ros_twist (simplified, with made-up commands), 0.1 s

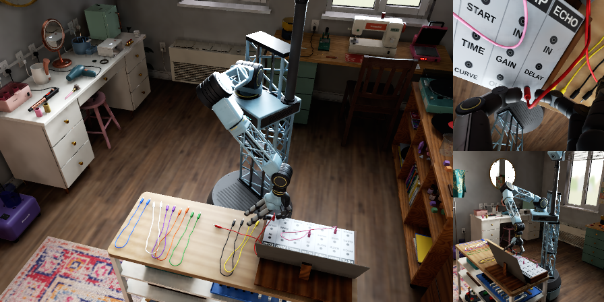R 336 550 69, 6 -2 -100, 88 -47 6, 21, tips 0 -23 158, 30 125 157, 0 21 160, -30 125 157. Base. Camera 1189 1318 1410, -46 -62 -63, -80 60 0

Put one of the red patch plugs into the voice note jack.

twist: {linear: {x: -0.004, y: -0.002, z: -0.002}, angular: {x: 0.00, y: 0.00, z: 0.00}}
gripper: {position: 0.012}
thumb: {thumb_x: 0.000, thumb_y: 0.015, thumb_z: 0.000}
index: {index_x: 0.000, index_y: 0.000, index_z: 0.000}
middle: {middle_x: 0.000, middle_y: -0.015, middle_z: 0.000}
ring: {ring_x: 0.000, ring_y: 0.000, ring_z: 0.000}
cmd_vel: {linear: {x: 0.000, y: 0.000}, angular: {z: 0.00}}
